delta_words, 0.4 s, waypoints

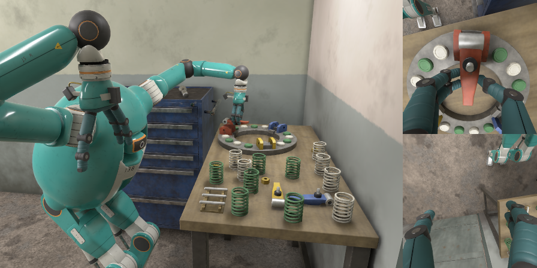R -204 218 571, 0 100 0, 30 0 96, 126, tips 0 -75 146, 12 74 147, -12 74 147. L 175 392 1395, -4 100 2, 43 0 90, 24, tips 0 20 145, 12 -22 146, -12 -20 146. Base. Camera 1287, -1 31 95, 100 2 0

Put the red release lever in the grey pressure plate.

R right 0 tipaway 0 L down 6 near 2 tipaway 0 close 14t500468483i500528488m500524490 B500500500
